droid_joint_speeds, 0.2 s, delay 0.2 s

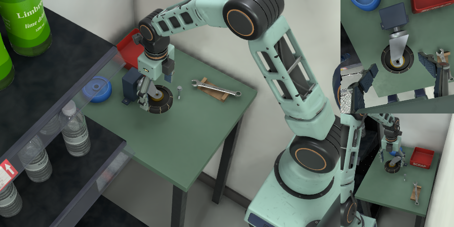R joints -2 33 -8 105 6 43 -9, 512 -42 114, 0 -1 -100, 0 -100 1, 113. Torso joints 418. Camera 5 673 1287, 30 -47 -83, -83 -56 2

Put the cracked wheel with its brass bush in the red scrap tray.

[0.02, 0.12, 0.02, 0.01, 0.02, -0.13, -0.01, 0.18, 0.000]
